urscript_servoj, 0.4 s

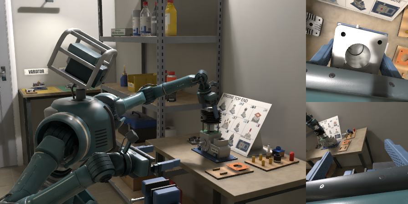R joints -19 60 41 127 -56 47 -35, 403 -282 266, 63 77 -7, 77 -63 -9, 110. L joints 105 69 -84 72 -103 96 38, 508 556 211, 25 19 -95, 61 -79 0, 83. Torso joints 258. Base. Camera 583 -1253 612, -20 96 -18, 98 21 -1
servoj([-0.3374, 1.0456, 0.7081, 2.2165, -0.9716, 0.8180, -0.6092]) # right
rq_move(0) # right
servoj([1.8276, 1.2099, -1.4743, 1.2646, -1.7938, 1.6740, 0.6611]) # left
rq_move(63) # left
set_torso([0.258])
set_base([0.000, 0.000, 0.0000])

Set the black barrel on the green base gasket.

servoj([-0.3386, 1.0419, 0.7104, 2.2163, -0.9709, 0.8209, -0.6112]) # right
servoj([1.7438, 1.2506, -1.4879, 1.3252, -1.7898, 1.5837, 0.6984]) # left
rq_move(97) # left
set_base([0.000, 0.000, -0.0003])
